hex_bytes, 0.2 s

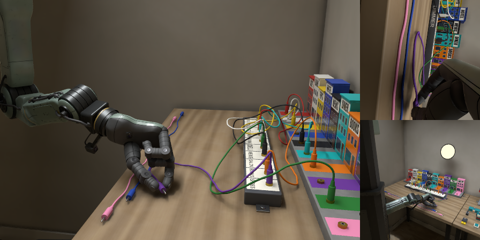R -43 305 607, 32 54 -78, 94 -8 33, 0, tips 19 45 147, 22 69 149, 8 53 78, -13 50 70. Base. Camera 330, 0 28 96, 100 1 0

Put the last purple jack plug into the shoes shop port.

6A789875985F91A923FFF7F87BD8167F485481A8008077F18008077F4800800800
